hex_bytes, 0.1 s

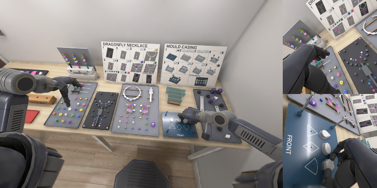R 275 647 285, 9 99 13, -81 -1 58, 11, tips 18 28 107, 18 64 108, 6 45 63, -11 43 56, -22 42 51. L -333 433 328, 0 100 0, -9 0 -100, 96, tips 15 12 123, 21 -106 124, 4 -106 125, -13 -107 122, -28 -104 102. Base. Camera 663, 0 80 61, 100 0 0

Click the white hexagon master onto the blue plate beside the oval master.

8107FE837800800800FFF8008008008008008008008008008008008008008008008008077FD800800800000800800800800800800800800800800800800800800800800800800
